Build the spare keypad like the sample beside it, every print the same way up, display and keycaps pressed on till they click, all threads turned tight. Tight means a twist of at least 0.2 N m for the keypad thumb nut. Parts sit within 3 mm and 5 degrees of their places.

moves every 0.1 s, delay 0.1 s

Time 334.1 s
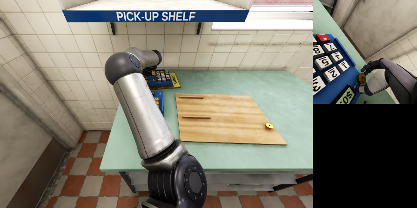C545 R472604379501600497403500476032t513517605i520562605m505562605r491534555e479539320 E433545

R501499499502478501500
R500499499502486501500
hold
hold
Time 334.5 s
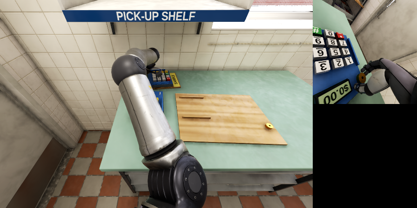C545 R472604379500600500411500455032t513517605i520562605m505562605r491534555e480542322 E433545

R500499499500499500500
hold
hold
R500499499500502500500t500504500i500496500m500495500
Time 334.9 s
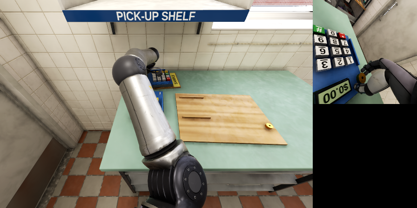C545 R472604379500600500412500452032t513517605i520562605m505562605r491534555e480542322 E433545

R500499499500504500500t500505500
R500499499500509500500t500505500i500495500m500494500
R500499499500513500500t500505500i500496500m500495500
R500499498500518500500t500501499i499500500m500499499
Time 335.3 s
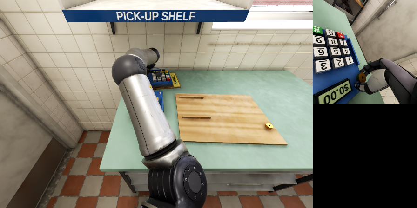C545 R472604379500600500410500457023t513521605i520557605m505556606r491534555e480541322 E433545

R500499498500523500500t500506498i500499499m500498498r500500499
R500499498500528500500t501512497i499496499m500495498r500500497e490489486
R500498499500533500500t501514496i500494499m500494498
R499498499501538500500
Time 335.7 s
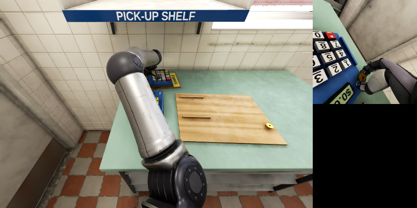C545 R472604379500600500402500480019t512523604i519555605m505555605r491534553e478538319 E433545

R499498499501543500500t502509498i500497499r500500498e481487476
R499498499501547500500r500500498
R500499499500549500500t502511497i499497499m499494498r500500498e474492470
R500499499500551500500t502513497i499496499r500501498
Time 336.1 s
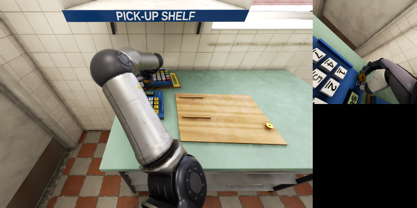C545 R472604379500600500403500526019t512523604i520554605m505555605r491534551e473534312 E433545

R500499499500551500500t502515496i499495499m500493498r500501498
R500498499500552500500t502510498i500498500m500495499r500501498e468505466
R500499499500552500500t502511497i500497499r500501498
R500499499501552500500t502512497i499495499m500493498
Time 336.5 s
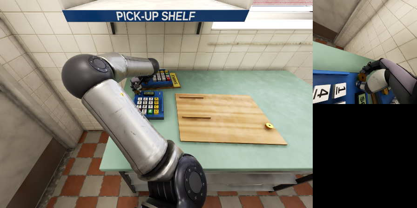C545 R472604379500600500431500572019t513524604i520555605m505555605r491535548e465533302 E433545

R500499499501552500500t502514496m500492497r500501499e467520467
R500499499501552500500i499495498
R500499499501552500500t501509498i500497499m499495498
R500499499501552501500e470539478
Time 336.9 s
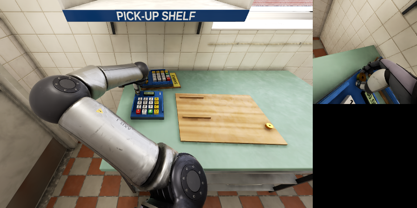C545 R472604379501600500486500599018t513524604i520555605m505555605r491536547e452540289 E433545

R500498499501552501500i499496499
R500499499501552500500
R500499499501553500500e481552497
R500499499501553500500
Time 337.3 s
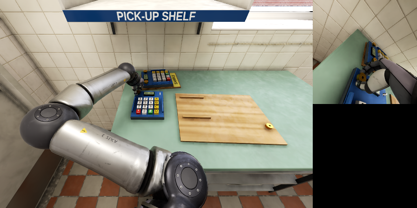C545 R472604379500600499533501594019t513524604i519555605m505555605r491536547e446550285 E433545

R500499499501553500500
R501499499501552500500m500494498e500534521
R501498499501550500500
R501498499501546500500
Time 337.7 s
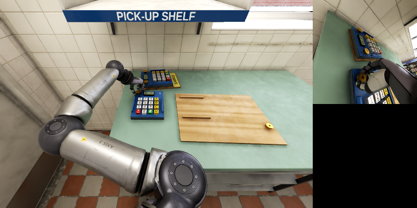C545 R472604379500600499577501563019t513524604i519555605m505555605r491536547e443564288 E433545

R501498499501541500500
R501498499501536500500
R501499498500531500500e511507525
R501499498500525500500
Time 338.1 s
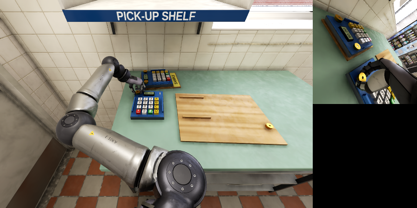C545 R472604379500600500597500525019t513524604i519555605m505555605r491536547e445568296 E433545

R500499498500520500500
R500498498500513500500
hold
Rm500495498
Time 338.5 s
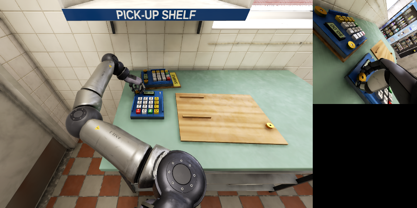C545 R472603379500600500600500504019t513524604i519555605m505555605r491536547e448569301 E433545

Rt500510497
Rt500511497i500495499m500494498
Rt500513496i499494498m500493497
Rt500510497i499495498m500495498
R501499499500498500500t500503499i500498499m500498499
R501498499500495500500t500499500i500501500m500501500
R500498499501489500500t500498500i500502500m500502500
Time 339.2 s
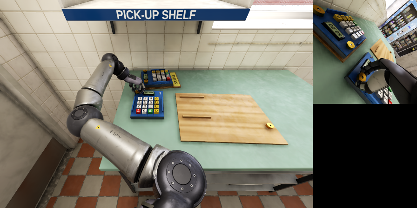C545 R472603379500600500600500503019t513523604i520555605m505555605r491536547e448569302 E433545

R500498499501483500500t500497500i500504500m500504500
R500499499500476500500t500496500i500505500m500505500
R500499499500470500500t499495500m500505500r500499504e489498476
R500499499500463500500
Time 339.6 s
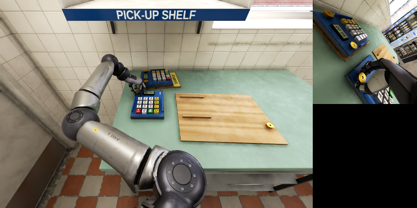C545 R472603379500600500598500518026t514520604i520559605m505559605r491536547e447568298 E433545

R501499499500457500500i500501501r500499504
R501499498500451500500r500499504
R501499498501447500500i500501500r500499504e496472474
R501498498501444499500r500499503
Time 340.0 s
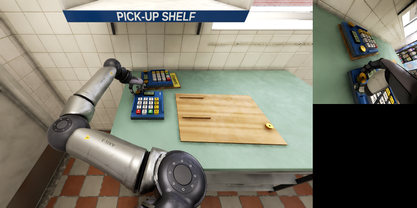C545 R472604379499600499578501563033t513516604i520562606m505562605r491535553e443563288 E433545

R501498498501442499500e509454488
R501498499501441499500
R501499499501441499500r500500501
R501499499501441499500e534443517
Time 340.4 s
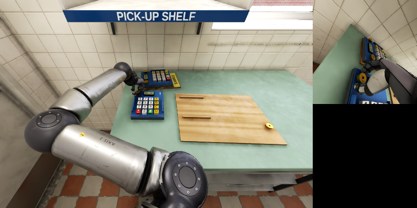C545 R472604379499600499535501594033t513516604i520562605m505562605r491534555e445552286 E433545

R501499498501441499500
R501498499502441499500e539463530
R500498499502440500500
R500498500502440500500
